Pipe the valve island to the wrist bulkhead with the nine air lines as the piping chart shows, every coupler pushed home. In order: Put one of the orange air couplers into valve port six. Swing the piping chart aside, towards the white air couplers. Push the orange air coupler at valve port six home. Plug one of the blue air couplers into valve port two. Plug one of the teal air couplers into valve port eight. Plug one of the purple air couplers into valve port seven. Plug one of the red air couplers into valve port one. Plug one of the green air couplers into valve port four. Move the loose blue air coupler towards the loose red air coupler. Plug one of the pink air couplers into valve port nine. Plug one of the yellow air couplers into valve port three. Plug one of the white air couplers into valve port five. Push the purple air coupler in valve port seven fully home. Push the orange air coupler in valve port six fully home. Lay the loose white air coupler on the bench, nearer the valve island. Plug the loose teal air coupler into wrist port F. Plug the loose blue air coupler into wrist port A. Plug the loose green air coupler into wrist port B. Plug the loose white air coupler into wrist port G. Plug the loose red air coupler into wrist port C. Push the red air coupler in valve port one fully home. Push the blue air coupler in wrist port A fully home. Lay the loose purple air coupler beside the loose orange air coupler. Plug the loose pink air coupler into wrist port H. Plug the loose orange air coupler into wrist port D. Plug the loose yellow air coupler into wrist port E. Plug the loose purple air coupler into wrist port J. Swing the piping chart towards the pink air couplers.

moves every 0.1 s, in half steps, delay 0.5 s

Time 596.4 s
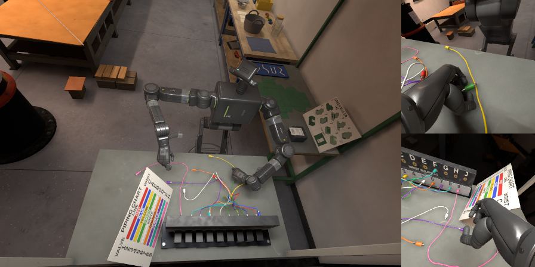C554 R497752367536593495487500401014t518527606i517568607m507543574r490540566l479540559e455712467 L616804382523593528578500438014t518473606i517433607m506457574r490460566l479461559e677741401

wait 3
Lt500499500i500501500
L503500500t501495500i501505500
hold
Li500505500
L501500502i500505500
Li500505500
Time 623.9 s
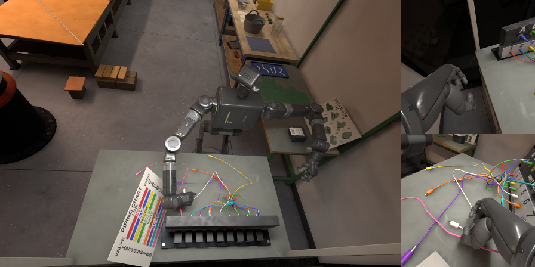C554 R523793337495593536599500513014t518527606i517568607m507543574r490540566l479540559e496729386 L698752365465593492478500598015t517474606i517433608m507456574r490459566l478460559e730711469

R500516500
R500508500
hold
hold
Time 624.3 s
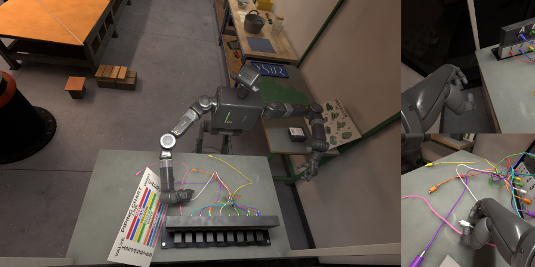C554 R522800343497593536600500509014t518527606i517568607m507543574r490540566l479540559e489732392 L698752366465593492478500598015t517474606i517433608m507456574r490459566l478460559e730711469

hold
hold
hold
Rt499499500
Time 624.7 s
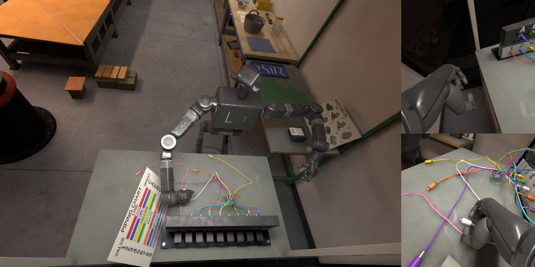C554 R522803343497593536600500508014t518527606i517568607m507543574r490540566l479540559e490734392 L698752366465593492478500598015t517474606i517433608m507456574r490459566l478460559e730711469

Rt499499501
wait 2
Rt500505500i500495500
R497500503
Ri500495500
R498502501i500495500
Ri501495500
Rt500502500i500495500
Rt500504500i500495500
Rt500502500i500499500
